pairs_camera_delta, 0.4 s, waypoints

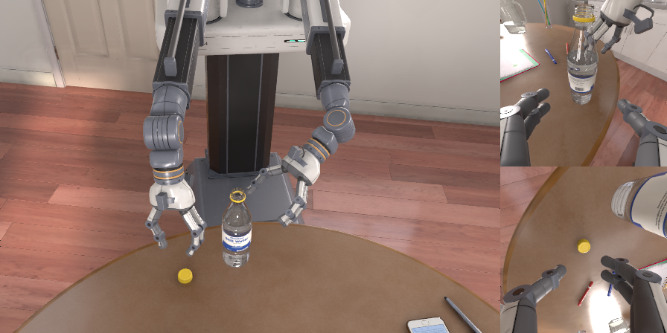R -153 163 910, 4 93 36, 95 7 -30, 50, tips 0 -34 146, 12 33 147, -12 33 147. L 40 84 979, -68 73 -8, -63 -52 57, 100, tips 0 59 146, 12 -58 147, -12 -58 147. Camera 819, 4 -76 -65

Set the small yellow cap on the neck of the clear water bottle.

R: position x=+1 y=+18 z=+9 rotation rx=+1.8 ry=-7.3 rz=+1.3 grip=-1 thumb thumb_x=+0 thumb_y=+0 thumb_z=+0 index index_x=+0 index_y=-1 index_z=+0 middle middle_x=+0 middle_y=-1 middle_z=+0 | L: position x=-8 y=+12 z=+1 rotation rx=-0.6 ry=-0.8 rz=+0.9 grip=+1 thumb thumb_x=+0 thumb_y=+0 thumb_z=+0 index index_x=+0 index_y=-1 index_z=+0 middle middle_x=+0 middle_y=-1 middle_z=+0
